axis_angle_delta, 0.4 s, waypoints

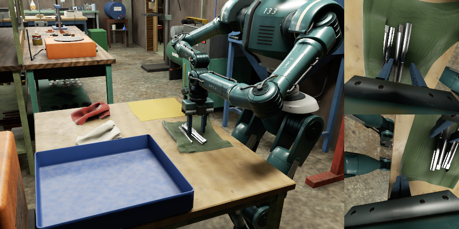R 259 -126 47, -1 17 -99, 94 34 5, 2. L 352 -1 22, 1 0 -100, -100 9 -1, 44. Base. Camera 873 958 518, -37 -85 -37, -92 40 2

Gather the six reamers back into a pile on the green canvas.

right position: 0.0 0.0 0.0; rotation: -0.17 0.62 0.77 0.1; gripper: 0.0
left position: 0.3 -0.5 -0.4; rotation: -0.40 0.24 -0.88 0.1; gripper: 4.4
base: 0.0 0.0 0.0
